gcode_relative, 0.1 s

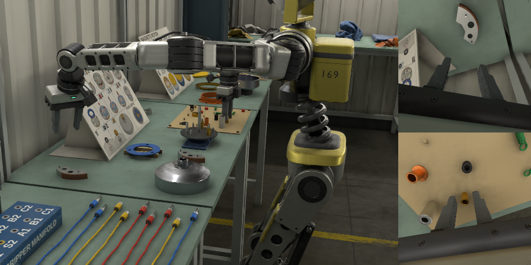R 292 -243 26, 0 0 -100, -17 -99 0, 29. L 598 382 137, 26 -21 -94, 63 78 0, 48. Base. Camera -89 1574 560, 25 -92 -31, -96 -27 3

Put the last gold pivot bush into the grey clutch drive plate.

T1 G91 G1 X0.0 Y-0.3 Z0.7 A0.0 B0.0 C0.0 S0.0
